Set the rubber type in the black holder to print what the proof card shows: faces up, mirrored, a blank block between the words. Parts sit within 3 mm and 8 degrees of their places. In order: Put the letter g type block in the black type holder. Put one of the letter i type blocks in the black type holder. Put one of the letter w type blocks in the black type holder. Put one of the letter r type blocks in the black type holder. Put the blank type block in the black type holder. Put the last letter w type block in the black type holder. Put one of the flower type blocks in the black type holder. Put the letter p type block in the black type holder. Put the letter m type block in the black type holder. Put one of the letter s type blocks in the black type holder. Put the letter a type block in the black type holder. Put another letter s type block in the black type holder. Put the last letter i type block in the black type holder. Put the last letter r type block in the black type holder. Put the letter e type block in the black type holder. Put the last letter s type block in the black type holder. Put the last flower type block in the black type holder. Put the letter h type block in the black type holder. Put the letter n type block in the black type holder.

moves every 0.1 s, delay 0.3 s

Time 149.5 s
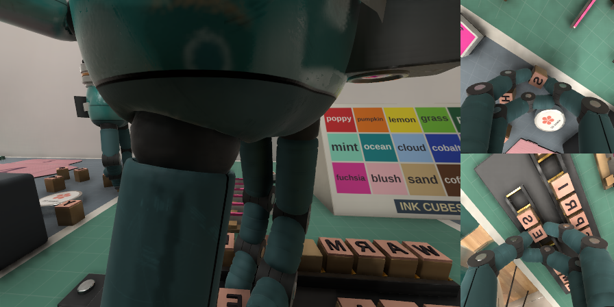C511 R507521267500600503553497585000t500487645i512515647m488489627e568441300 L455522322500600500544500410001t500517646i512485647m488512627e389447289

Lt500490496i500507498
Lt500489495i500507497
Lt500489495i500508496
hold
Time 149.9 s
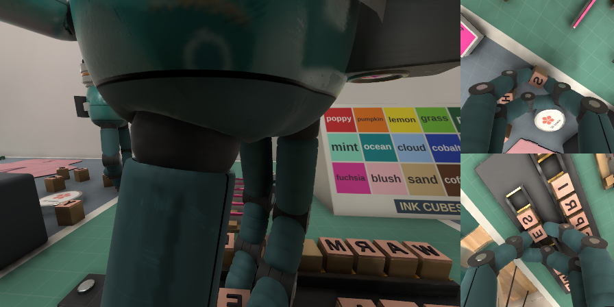C511 R507521267500600503553497585000t500487645i512515647m488489627e568441300 L455522322500600500544500410000t500516646i512486647m488512627e389447289

hold
Rt500492500i500504500
Rt500486499i500507500
Rt500482499i500509500
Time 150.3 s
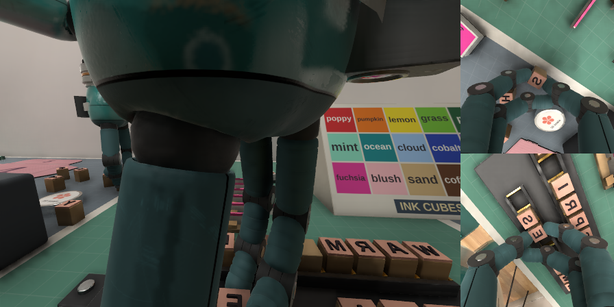C511 R507521267500600503553497585000t500487645i512515647m488489627e568441300 L455522322500600500544500410000t500514645i512486647m488512627e389447289

Rt500493500i500505500
Rt500503501i500501500
Rt500507501i500498500
Rt500506500i500497500
